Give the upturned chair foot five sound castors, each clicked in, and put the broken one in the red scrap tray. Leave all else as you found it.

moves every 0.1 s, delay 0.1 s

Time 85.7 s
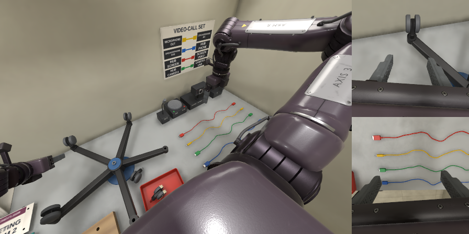C547 R549596374500600500578500563110e589514313 L370620301477574564595502532063e380557183

L515493449493504498500
L516498448493504498500
L516501446492504498500
L516502446492504498500
L516502447492503497500
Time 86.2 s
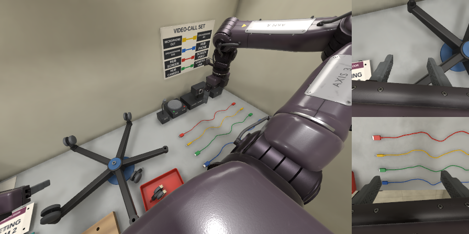C547 R549596374500600500578500563110e589514313 L378616274483582555597503525063e388553161

L516502447492503497500
L516501447493504498500e531500466
L517502446493504498500e535503466
L517503446492504498500e539503470
L516505448492504497500e538500474
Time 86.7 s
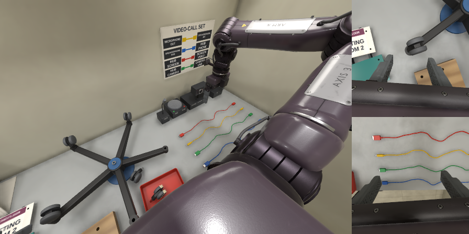C547 R549596374500600500578500563110e589514313 L387616245490589544598502518063e405552141

Re500502499 L515514451493503497500e540499476
Re501500499 L513525455494503498500e541500479
L513531458495503499500e538498483
L512534459496502499500e537496488
L512536459496502499500e535494490
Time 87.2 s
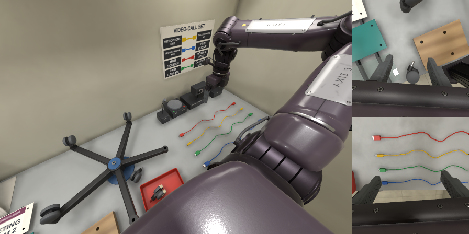C547 R549596375500600500578500563110e589514313 L394625219495594534599501512063e427552129

L512536460496502499500
L511535464495502499500
L509533470496502499500e510495499
L506526481497501499500e504499499
L503517492e497502501
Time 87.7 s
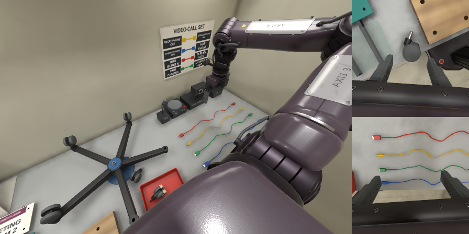C547 R549597375500600500578500563110e589515313 L400645199498596527600500508063e440549125

L502509498499500500500e496502501
hold
L500501499
L500501499500500500500
L500502500
L500513504
